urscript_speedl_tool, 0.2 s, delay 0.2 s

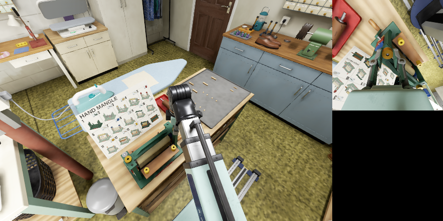R 46 563 355, 0 100 0, 0 0 -100, 27. Base. Head 50 50. Camera 778, 0 77 64, 100 0 0

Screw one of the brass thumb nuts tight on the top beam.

speedl(in_tool([0.000, 0.000, 0.000, 0.00, 0.00, -0.02]), a=5)
rq_move(140)
set_base([0.000, 0.000, 0.00])
set_head([0.00, 0.00])
